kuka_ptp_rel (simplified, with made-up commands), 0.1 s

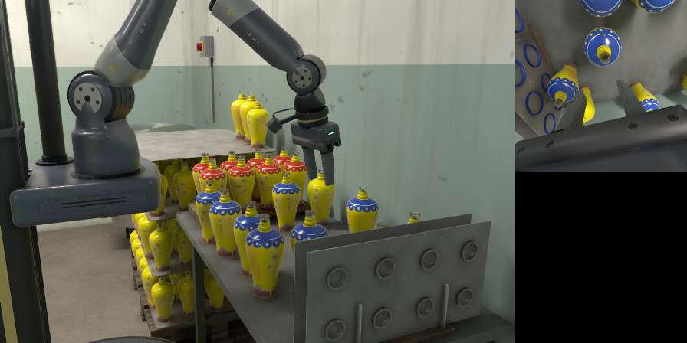R joints 32 42 90 12 41 -50, 489 -229 267, 20 4 -98, -16 99 1, 48. Torso joints 472. Base. Camera 25 -1059 504, 35 91 -23, 93 -36 -1

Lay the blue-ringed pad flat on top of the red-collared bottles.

PTP_REL {A1 1.86, A2 2.00, A3 -3.71, A4 -0.34, A5 1.67, A6 -0.26}
